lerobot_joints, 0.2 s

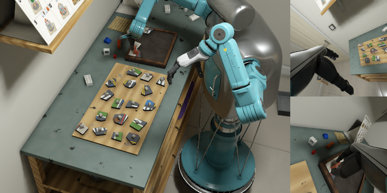R joints 112 49 -115 110 -104 106 -28, 464 -348 106, 0 0 -100, -7 -100 0, 13, tips 15 27 124, 15 66 125, 6 44 74. L joints 136 61 -63 106 98 -115 48, 388 310 475, -1 0 -100, -100 0 1, 96, tips 15 12 123, 21 -106 124, 4 -106 125. Torso joints 268. Base. Camera 781 1353 1509, -16 -68 -72, -98 21 2
{"right_j1.pos": 112.0, "right_j2.pos": 49.3, "right_j3.pos": -115.2, "right_j4.pos": 109.6, "right_j5.pos": -104.4, "right_j6.pos": 106.0, "right_j7.pos": -28.1, "right_grip.pos": 14, "right_thumb_x.pos": 14.6, "right_thumb_y.pos": 27.2, "right_thumb_z.pos": 124.5, "right_index_x.pos": 15.4, "right_index_y.pos": 66.3, "right_index_z.pos": 125.4, "right_middle_x.pos": 6.5, "right_middle_y.pos": 44.1, "right_middle_z.pos": 73.9, "left_j1.pos": 135.8, "left_j2.pos": 60.6, "left_j3.pos": -63.3, "left_j4.pos": 106.4, "left_j5.pos": 98.0, "left_j6.pos": -115.5, "left_j7.pos": 47.5, "left_grip.pos": 100, "left_thumb_x.pos": 15.2, "left_thumb_y.pos": 12.0, "left_thumb_z.pos": 123.1, "left_index_x.pos": 21.2, "left_index_y.pos": -105.7, "left_index_z.pos": 124.2, "left_middle_x.pos": 4.1, "left_middle_y.pos": -106.2, "left_middle_z.pos": 125.3, "t1.pos": 267.9, "forward.pos": 0.0, "left.pos": 0.0, "turn_left.pos": 0.0}

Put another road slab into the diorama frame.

{"right_j1.pos": 112.8, "right_j2.pos": 38.7, "right_j3.pos": -117.0, "right_j4.pos": 107.8, "right_j5.pos": -99.9, "right_j6.pos": 103.3, "right_j7.pos": -23.5, "right_grip.pos": 14, "right_thumb_x.pos": 14.7, "right_thumb_y.pos": 27.0, "right_thumb_z.pos": 124.5, "right_index_x.pos": 14.5, "right_index_y.pos": 66.8, "right_index_z.pos": 125.3, "right_middle_x.pos": 6.4, "right_middle_y.pos": 44.0, "right_middle_z.pos": 74.0, "left_j1.pos": 135.6, "left_j2.pos": 60.7, "left_j3.pos": -63.4, "left_j4.pos": 106.5, "left_j5.pos": 97.9, "left_j6.pos": -115.2, "left_j7.pos": 47.5, "left_grip.pos": 100, "left_thumb_x.pos": 15.2, "left_thumb_y.pos": 12.0, "left_thumb_z.pos": 123.1, "left_index_x.pos": 21.2, "left_index_y.pos": -105.7, "left_index_z.pos": 124.2, "left_middle_x.pos": 4.1, "left_middle_y.pos": -106.2, "left_middle_z.pos": 125.3, "t1.pos": 269.2, "forward.pos": 0.1, "left.pos": 0.1, "turn_left.pos": 0.0}
